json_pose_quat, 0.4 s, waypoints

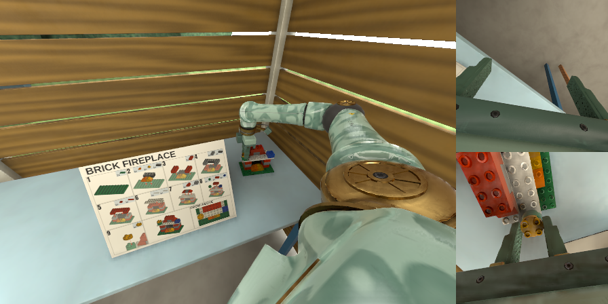R 455 -520 843, 1 -1 -100, -78 63 -1, 31. L 350 291 1008, 0 0 -100, 0 100 0, 110. Base. Head -48 40. Camera 154 -63 1308, 51 -57 -64, -74 -67 0
{"right": {"position": [0.455, -0.520, 0.843], "rotation": [0.001, -0.431, 0.902, -0.004], "gripper": 0.031}, "left": {"position": [0.350, 0.291, 1.008], "rotation": [0.002, -0.002, 1.000, 0.001], "gripper": 0.110}, "base": [0.000, 0.000, 0.000], "head": [-0.839, 0.699]}

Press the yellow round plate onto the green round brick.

{"right": {"position": [0.455, -0.520, 0.841], "rotation": [0.006, -0.432, 0.902, -0.003], "gripper": 0.044}, "left": {"position": [0.350, 0.291, 1.009], "rotation": [0.000, 0.000, 1.000, 0.000]}}
